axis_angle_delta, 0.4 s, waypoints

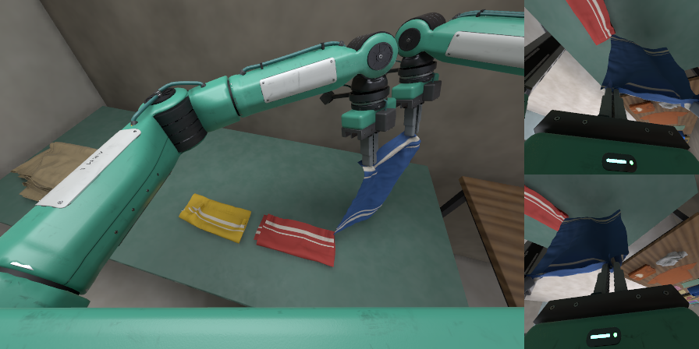R 562 -383 1167, -35 -26 -90, 58 -81 1, 9. L 459 -242 1164, -35 -25 -90, 57 -82 1, 2. Base. Head 0 50. Camera 130 -1 1505, 64 0 -77, 0 -100 0

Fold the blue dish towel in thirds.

right position: -4.0 1.0 3.0; rotation: 0.16 -0.27 -0.95 11.5; gripper: 0.5
left position: -1.5 2.5 3.0; rotation: 0.17 -0.29 -0.94 11.3; gripper: 0.0
base: 0.0 0.0 0.0
head: 0.0 0.1
